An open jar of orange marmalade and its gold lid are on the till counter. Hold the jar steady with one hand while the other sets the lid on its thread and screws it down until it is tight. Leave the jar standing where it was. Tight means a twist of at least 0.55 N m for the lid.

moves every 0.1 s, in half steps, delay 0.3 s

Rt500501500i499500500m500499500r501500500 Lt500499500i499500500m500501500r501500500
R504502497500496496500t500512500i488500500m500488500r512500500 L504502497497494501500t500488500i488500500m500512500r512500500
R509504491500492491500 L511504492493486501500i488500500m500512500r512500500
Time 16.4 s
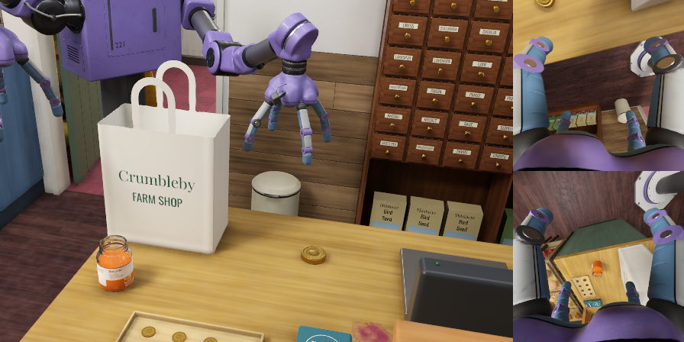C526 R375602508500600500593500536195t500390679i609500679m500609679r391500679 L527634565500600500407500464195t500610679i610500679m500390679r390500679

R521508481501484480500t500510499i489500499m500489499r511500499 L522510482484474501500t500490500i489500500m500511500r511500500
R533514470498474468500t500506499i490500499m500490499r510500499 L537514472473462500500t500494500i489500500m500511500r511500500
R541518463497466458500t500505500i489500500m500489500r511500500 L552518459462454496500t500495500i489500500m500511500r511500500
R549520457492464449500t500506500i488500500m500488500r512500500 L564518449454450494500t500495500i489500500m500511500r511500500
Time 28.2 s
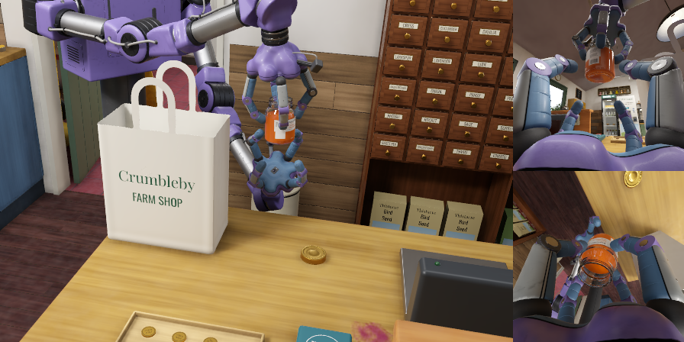C526 R521615554511598515402513486063t500460678i542500679m500542679r459500678 L521637557504418442424460551106t500563679i563500679m500437679r437500679

R499540502
R500534500
R500524500
R500514500
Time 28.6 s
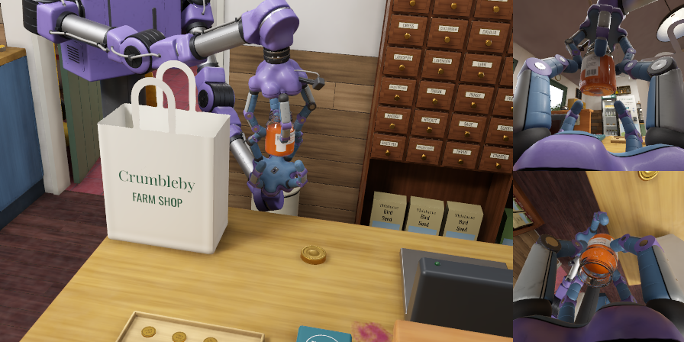C526 R521624556511598516402513484063t500460678i542500679m500542679r459500678 L521637557504419442424460551106t500563679i563500679m500437679r437500679

hold
hold
hold
Lt500488500i488500500m500512500r512500500
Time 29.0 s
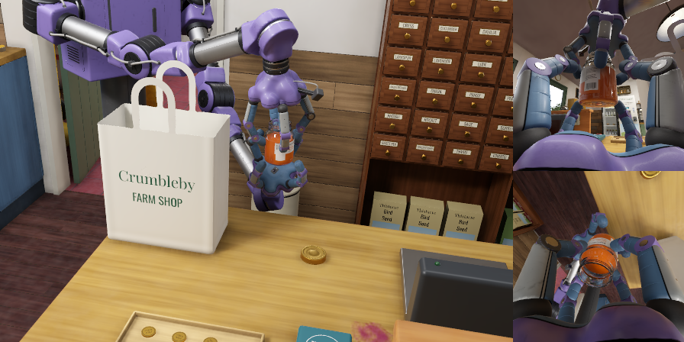C526 R521628556511598516402513484063t500460678i542500679m500542679r459500678 L521637557504419442424460551106t500563679i563500679m500437679r437500679

L498498499
Lt500488500i488500500m500512500r512500500
Lt500487500i488500500m500512500r512500500
Lt500487500i488500500m500512500r512500500
Lt500494500i488500500m500503500r512500500
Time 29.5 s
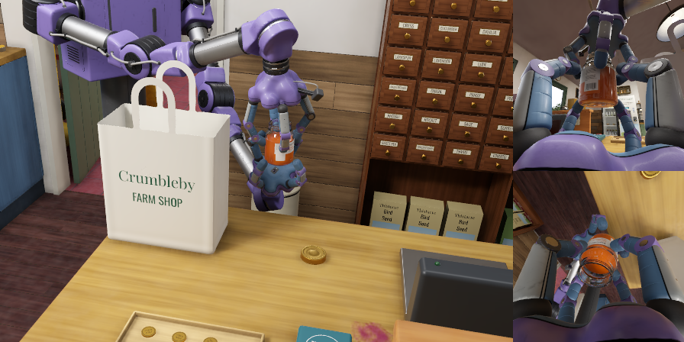C526 R521628556511598516402514484063t500460678i542500679m500542679r459500678 L521637557504418442424460551083t500551679i552500679m500448679r448500679

Lt500492497i492500497m500509497r506500498
Lt500480491i475501489m500527489r523500490
Lt500469485i460501479m500542479r538500480
Lt500466483i455501476m500546476r542500477
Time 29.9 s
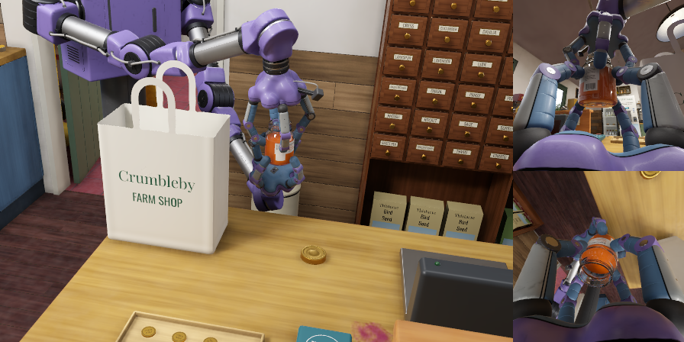C526 R521628556511598516402514485063t500460678i542500679m500542679r459500678 L521637557504418442424460551075t500546680i547499680m500452679r455500679

Lt500467484
Lr540499479
R500500500t500523490i466500484m502465483r531500486
R500498500t500508497i488500496m501487496r511500496
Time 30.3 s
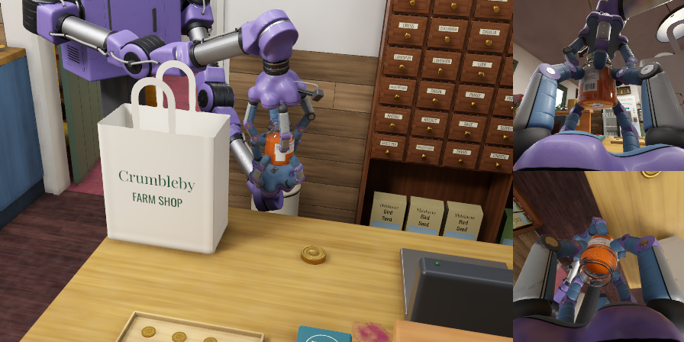C526 R521628556511598517402514485063t500460678i542500679m500542679r460500678 L521637557504418443424460551071t500544679i546499679m500453678r457500678

R500496500t500499500i501500500m500501500r499500500
Rt500497500i503500500m500503500r497500500
Rt500496500i504500500m500504500r496500500
Rt500485500i514500499m500515499r484500500
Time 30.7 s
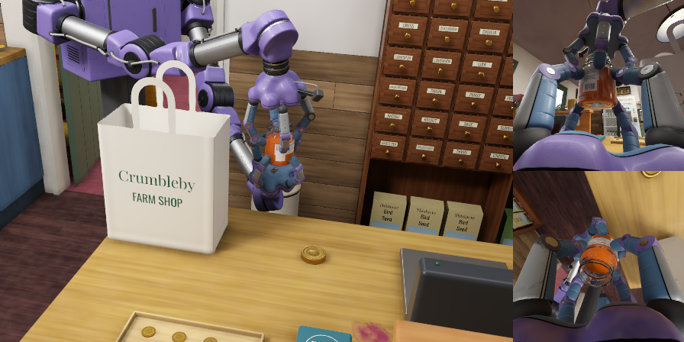C526 R521628556511598517402513485067t500458679i544500679m500544679r458500678 L521637557504418443424460551071t500544679i546499679m500453678r458500678

Rm500513499r486500500
Rt500490500i509500499 Li456503477m501545478
Ri503500500m500503500
hold
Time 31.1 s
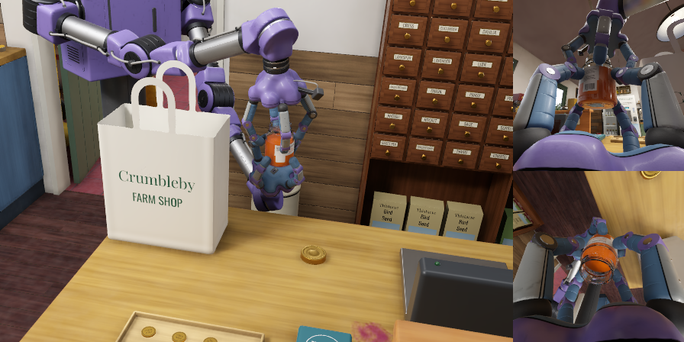C526 R521627556511598516402514484093t500444679i556500679m500556679r445500678 L521637557504419442424460551071t500544679i546498679m500453678r458500677

hold
hold
R500502500
Lt500468485i456504477r539498480
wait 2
R498492499t500488500i512500500m500512500r488500500
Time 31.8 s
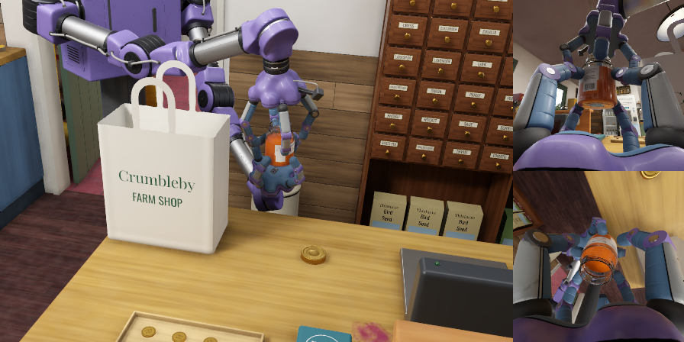C526 R521628556511598516402514484096t500442679i558500679m500558679r443500678 L521637557504419442424460551071t500544679i546499679m500453678r458500677

R498484499
R498470499
R498460499 L502496501
R502448496500504500500 L511498505
